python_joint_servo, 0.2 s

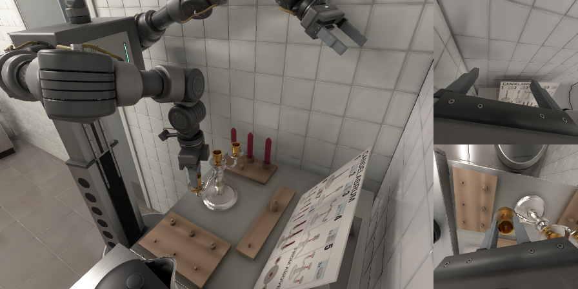R joints 100 27 -111 110 -72 3 163, 486 -193 1034, 0 0 -100, -15 99 0, 31. L joints 116 -22 131 31 47 2 47, 846 4 1371, 75 -40 -53, -46 -89 2, 110. Torso joints 857. Camera 742 -690 1507, -29 79 -54, 95 31 -5
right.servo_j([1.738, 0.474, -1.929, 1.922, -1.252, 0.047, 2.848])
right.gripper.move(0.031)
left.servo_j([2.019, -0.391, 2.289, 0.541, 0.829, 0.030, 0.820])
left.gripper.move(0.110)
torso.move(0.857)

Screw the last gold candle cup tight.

right.servo_j([1.735, 0.475, -1.921, 1.919, -1.260, 0.047, 2.913])
right.gripper.move(0.001)
left.servo_j([2.019, -0.391, 2.288, 0.543, 0.829, 0.030, 0.820])
